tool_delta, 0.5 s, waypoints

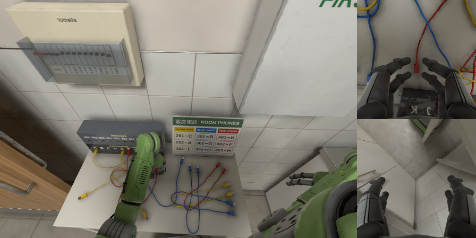R 534 670 191, 0 100 0, -72 0 69, 126, tips 18 -74 147, 18 74 147, -18 74 147, -18 -74 147. L -118 765 328, 0 100 0, -100 0 -7, 21, tips 18 18 146, 18 -19 146, -18 -19 147, -18 19 146. Base. Camera 1651, 0 75 66, 100 0 0

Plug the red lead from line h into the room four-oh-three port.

L500500528500500499499t500501501i500500500m500500500r500500500 B500500500
